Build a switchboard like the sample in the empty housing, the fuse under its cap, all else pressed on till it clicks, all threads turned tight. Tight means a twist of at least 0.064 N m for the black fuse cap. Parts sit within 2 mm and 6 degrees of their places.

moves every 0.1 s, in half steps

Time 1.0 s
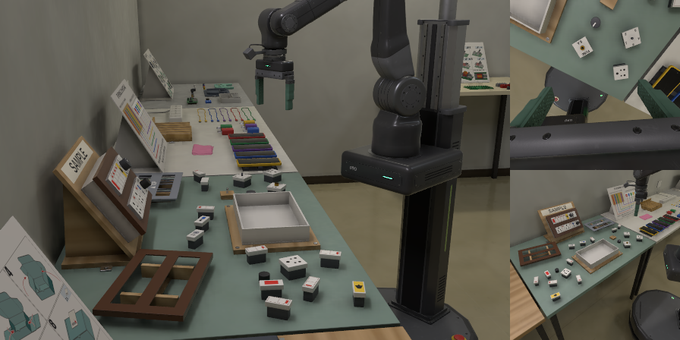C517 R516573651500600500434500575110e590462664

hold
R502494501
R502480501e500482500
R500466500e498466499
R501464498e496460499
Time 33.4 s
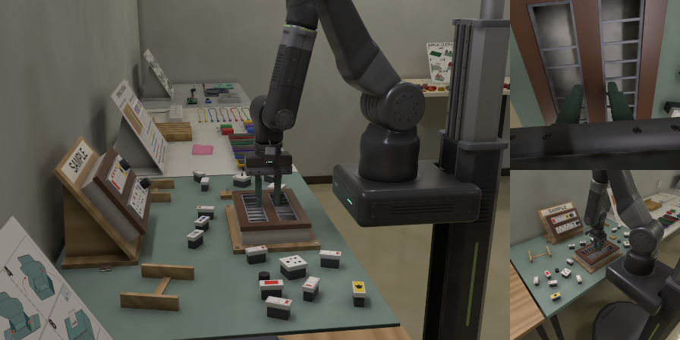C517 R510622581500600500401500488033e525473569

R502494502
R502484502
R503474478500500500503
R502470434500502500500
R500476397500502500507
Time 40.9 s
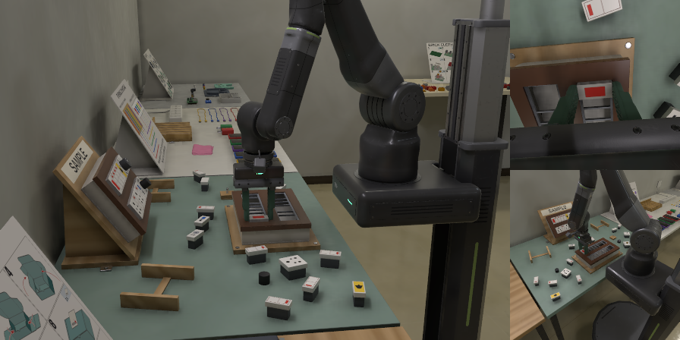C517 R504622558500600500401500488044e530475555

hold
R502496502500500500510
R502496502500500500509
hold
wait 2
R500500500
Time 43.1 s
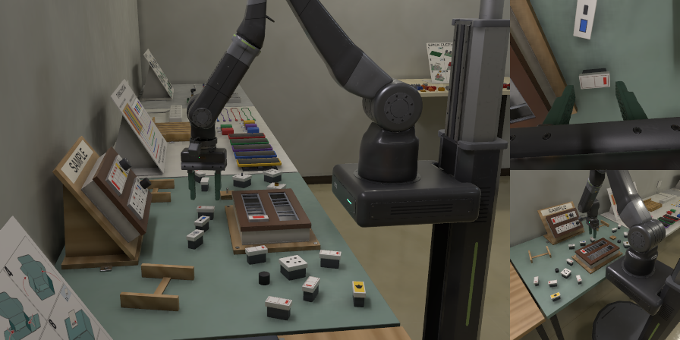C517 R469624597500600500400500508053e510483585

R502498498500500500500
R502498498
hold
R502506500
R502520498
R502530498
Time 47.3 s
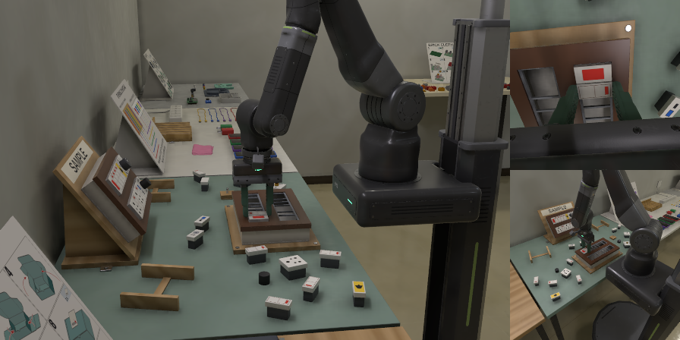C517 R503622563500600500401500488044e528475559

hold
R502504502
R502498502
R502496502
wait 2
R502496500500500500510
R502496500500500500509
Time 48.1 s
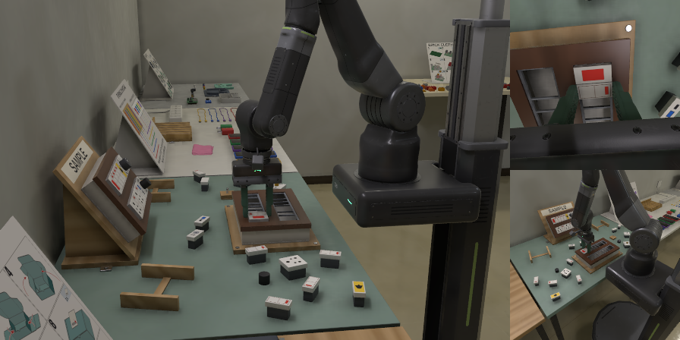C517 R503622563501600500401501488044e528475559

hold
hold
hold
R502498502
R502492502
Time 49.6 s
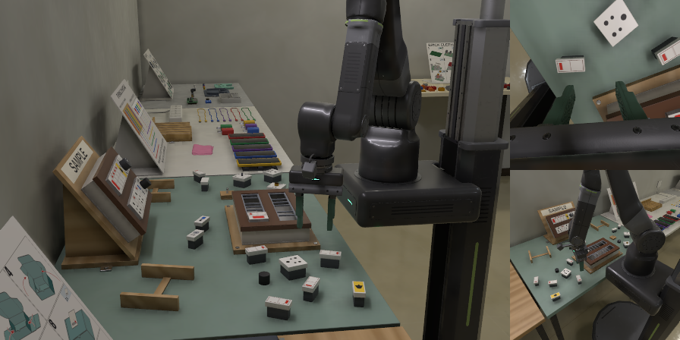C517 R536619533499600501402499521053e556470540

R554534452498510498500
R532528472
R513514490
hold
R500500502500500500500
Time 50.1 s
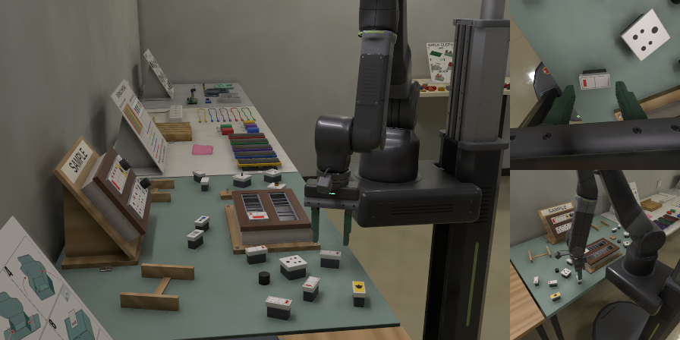C517 R542624527500600500403500524053e560474531

hold
hold
hold
R502514502
R502528502
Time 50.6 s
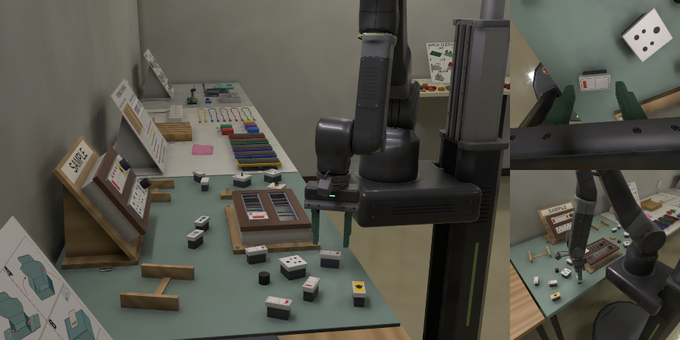C517 R542626527500600500403500524053e560476529

R500532500
R500526502500500500460
R500516502500500500460
R502504502498500500460
R500498502498498500460
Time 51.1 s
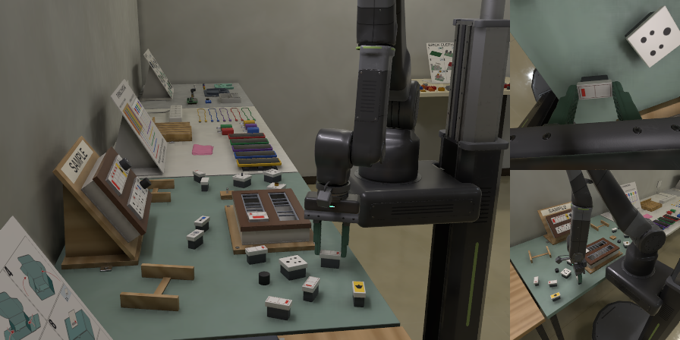C517 R542631527500600500403500524044e558481523

R500496502500500500490
R500476502500500500490
R500450502500502500490
R495422509500514500500
R486408518500532500500
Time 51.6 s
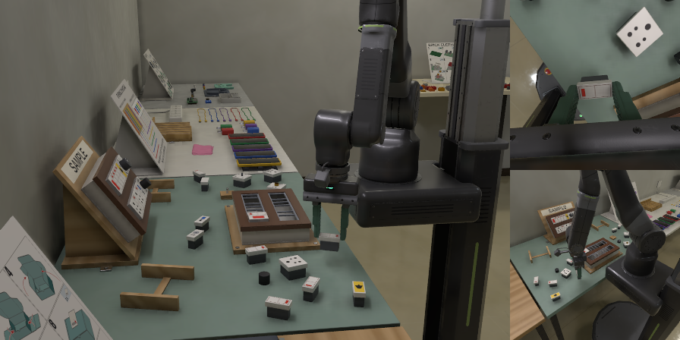C517 R541621528500600500404500527044e561472534

R470432535500566500500
R456472549500594500500
R447496554502608500500
R447500556502610500500
R447500556500610500500
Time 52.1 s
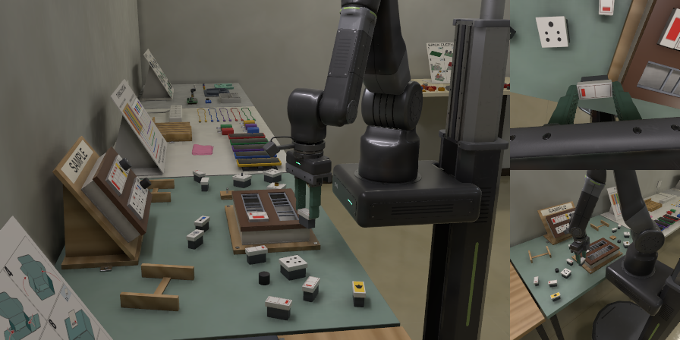C517 R529612541501600500464500593044e556465549

R449500556500610502500
R449498556502610502500
R449498556502610500500
R449500556500610500500
R447500556500610502500
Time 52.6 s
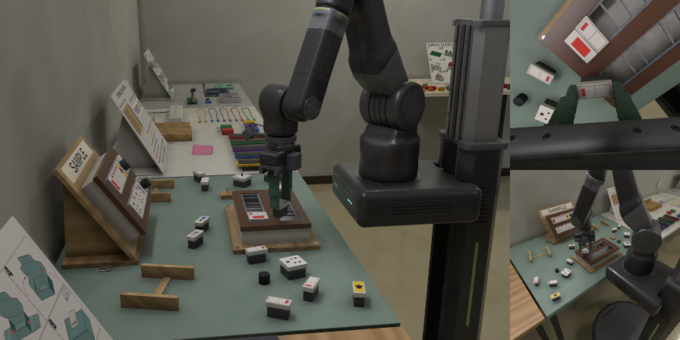C517 R515612556500600499561500579044e545466558

R447500556502610502500
R449502554502606500500
R454506551500586500500
R461508544500562502500
R479506526502534502500
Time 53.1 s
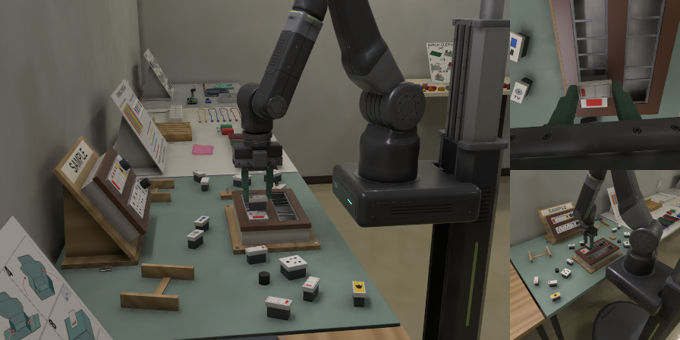C517 R503613568500600499599500516044e536468566

hold
R500498500500500500500
hold
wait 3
R502500500
R502500498
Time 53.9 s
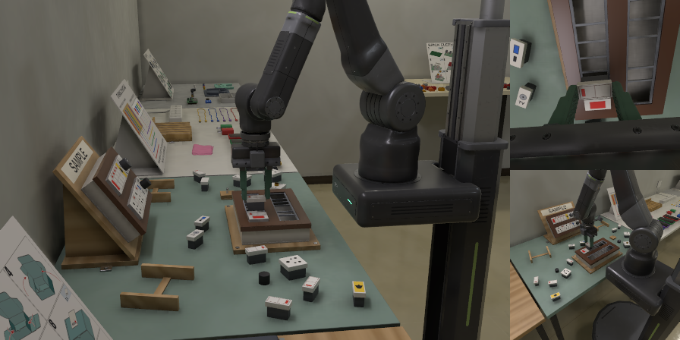C517 R502614569500600500599500512044e535468567

hold
hold
hold
R502508502
R502518502
R502522500
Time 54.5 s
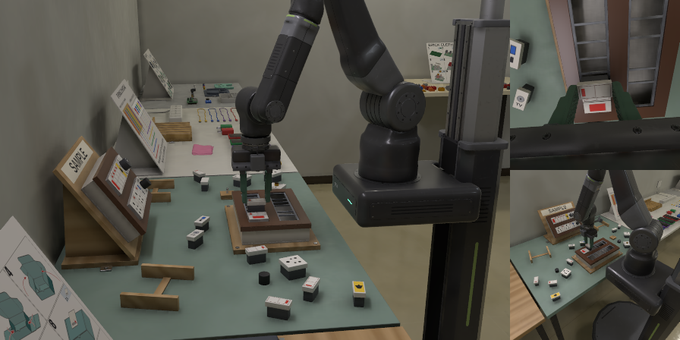C517 R502616569500600500599500512044e533470566

R502522500
hold
R502508500
hold
hold
R500510500
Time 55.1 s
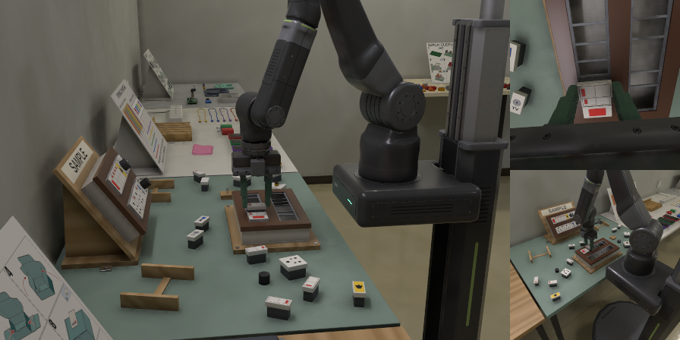C517 R502619569500600500599500512044e530472564

R502522500
R502528500
R502526500
R502522500
hold
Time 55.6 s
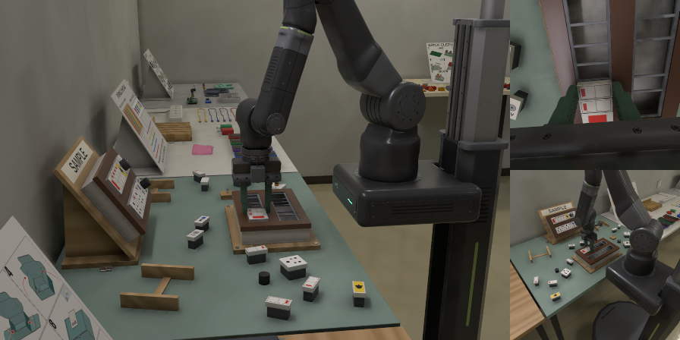C517 R502622569500600500599500512044e526475562

R500506500
R502498500
R502496500
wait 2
R502496500500500500510
R502496500500500500509
hold
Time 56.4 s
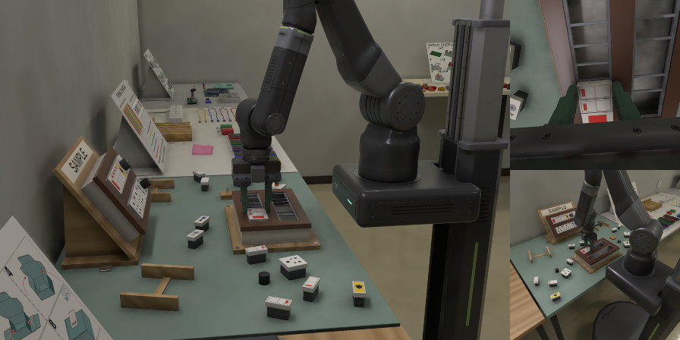C517 R502622569500600500599500512044e527474563

hold
hold
hold
R500494500
R500482500
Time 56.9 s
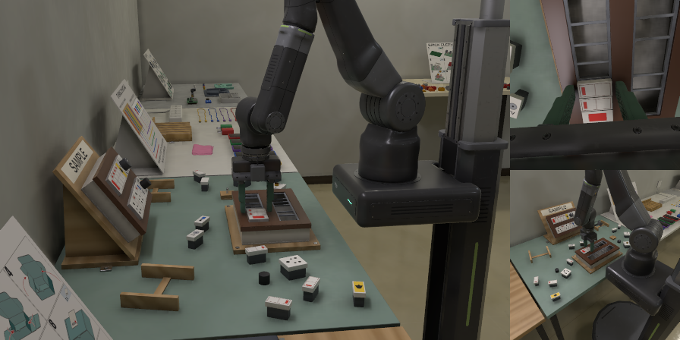C517 R502621569500600500599500512053e527474563

R500474482500496500500
R502474448500488500500
R502482416500482500500
R502492398500478500500
R501508395500478500500
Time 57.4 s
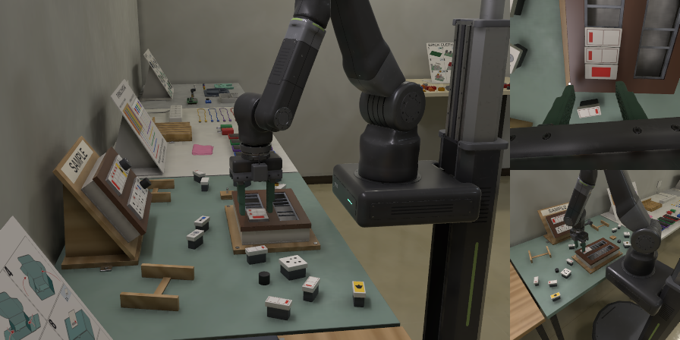C517 R502617550500600500597500525053e535471556

R500522397500482500500
R500530415498486500500
R501532440498492500500
R502526468
R501512488
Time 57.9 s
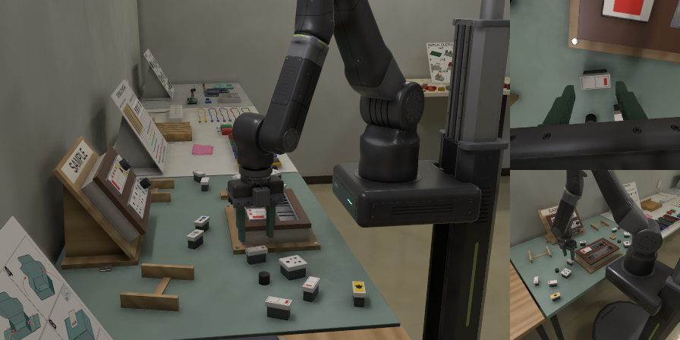C517 R502624533500600500594500533053e535479542

hold
hold
hold
hold
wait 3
R502514504
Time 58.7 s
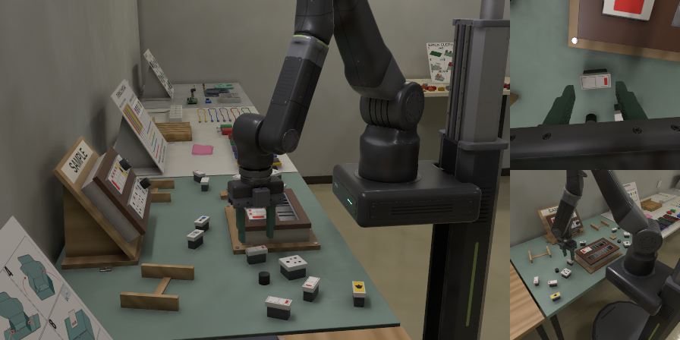C517 R502624533500600500594500533053e534479542

R502528504
R502532502
R502526500500500500460
R502514502500500500460
R502504502500500500460
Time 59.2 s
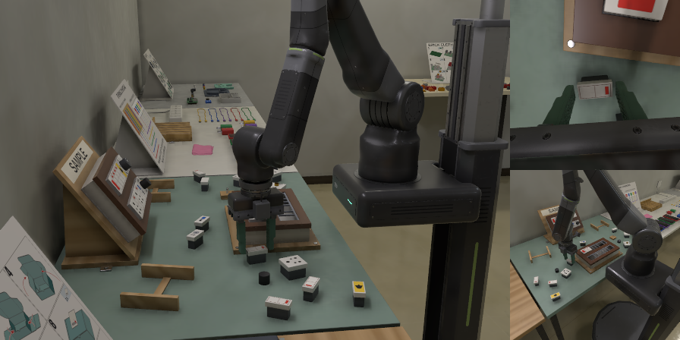C517 R502631533500600500594500533053e530484538

hold
hold
R502498502500500500490
R502494502500500500490
R502474502500500502490
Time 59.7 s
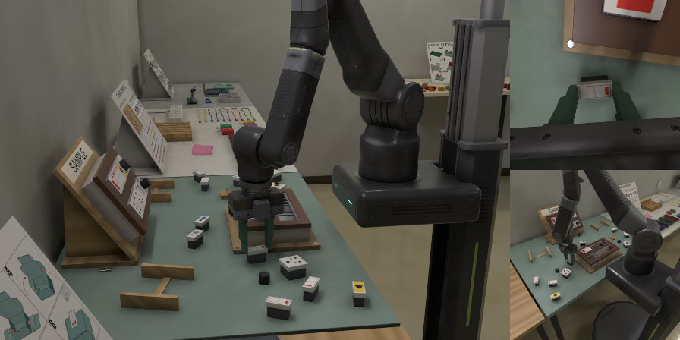C517 R502630533500600500594500533044e531484538

R502450502500498502500
R501422506498488500500
R500410514500474500500
R500434530500444500500
R501468542500414500500
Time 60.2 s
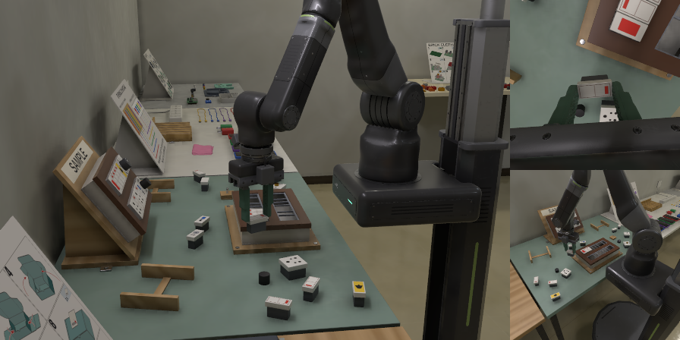C517 R502612537499600500580501560044e541471550

R498492546500400498500
R500498548502398500500
R500500548500398500500
R500498548500398500500
R500500548500398500500
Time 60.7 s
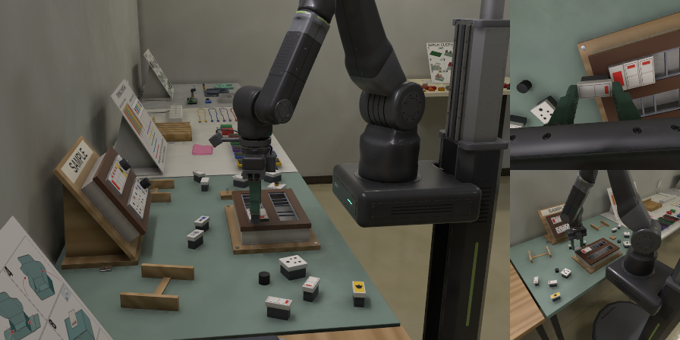C517 R502612549500600500508500600044e539469557

R500500548502398500500
R500498548502398500500
R500498548500398500500
R500498548500398500500
R502500549500398500500
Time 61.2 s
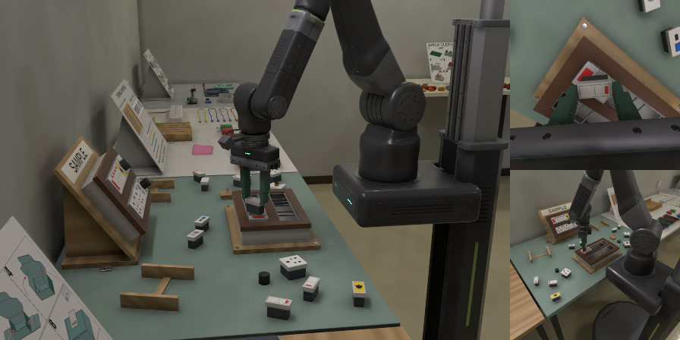C517 R502612561500600500424500565044e537468563

R502500549500398500500
R500500548500402500500
R500504546500420502500
R501508542500444502500
R501508526502470500500
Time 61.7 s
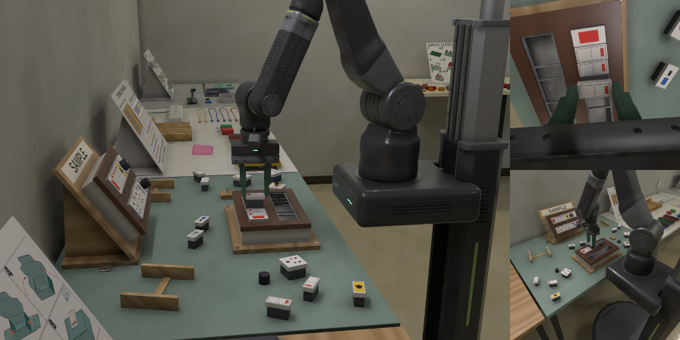C517 R502613574500600499400500490044e534468570

hold
hold
R502498500
hold
R502508500
R502518498
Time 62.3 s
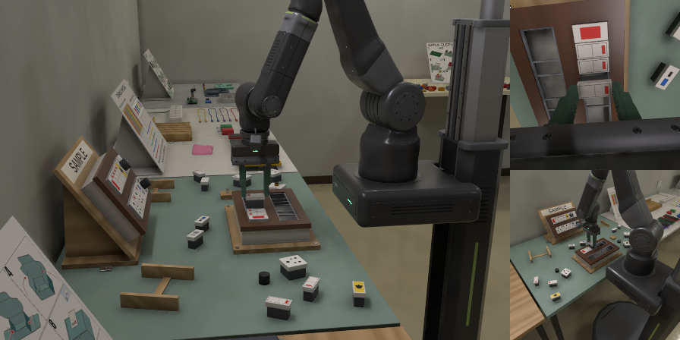C517 R502614575500600500401500488044e533469569

R500522498
R500520500
R502512500
hold
R502502500
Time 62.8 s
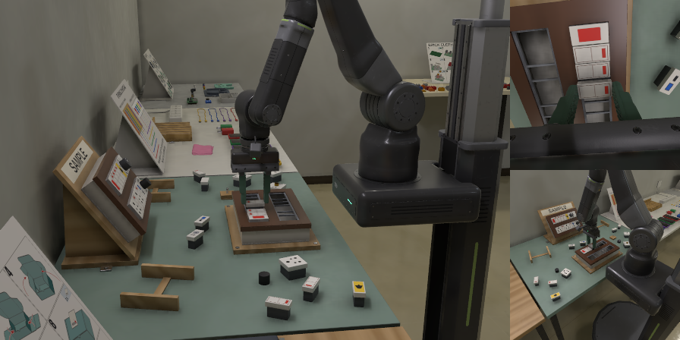C517 R501618574500600500401500489044e529471568

hold
R502504500
R502512500
R502522500
R502526500
R502526500
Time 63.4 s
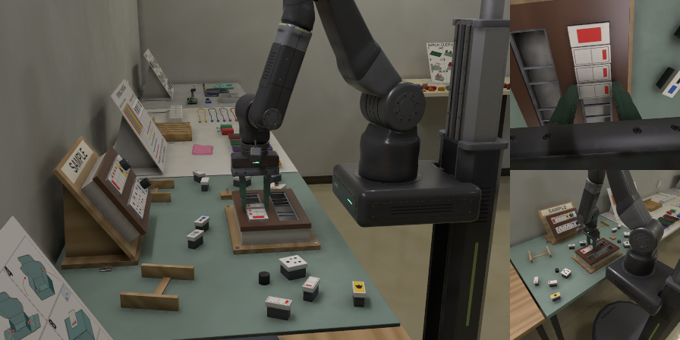C517 R501621574500600500401500489044e526474567

R502522500
hold
R502508500
R502500500
hold
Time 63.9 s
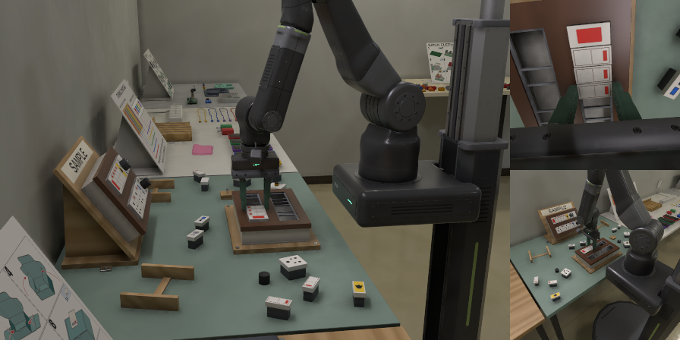C517 R502622574500600500401500489044e525474566

hold
R502486500
R502474500
R502474500
R502488500
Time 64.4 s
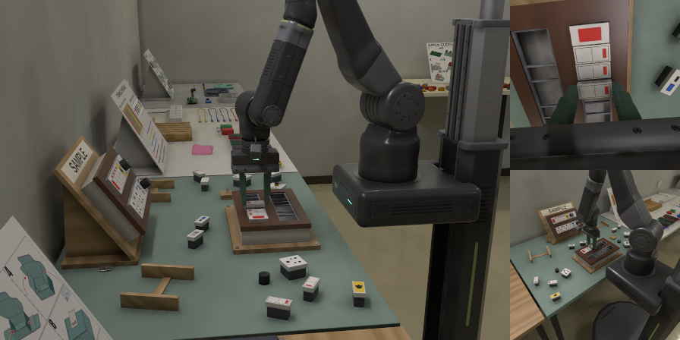C517 R502618574500600500401500489044e528472568

R500508500
R500522500
R502530500
R502530500
R502526500
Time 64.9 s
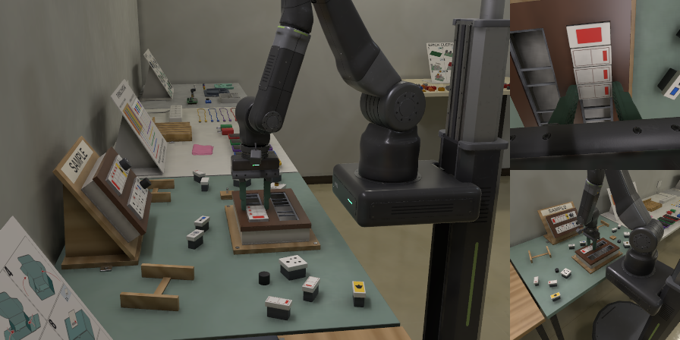C517 R502622574500600500401500489044e525474566

R502518500
R502510500
R502500500
R502498500
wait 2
R502498500500500500510
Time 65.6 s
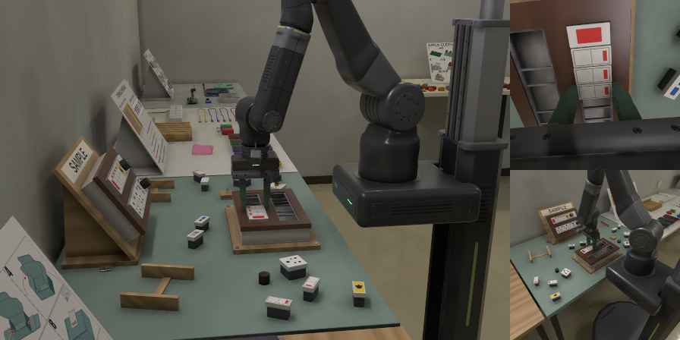C517 R501622574500600500401500489044e525474566

R502498500500500500509
hold
hold
hold
hold
R502492500
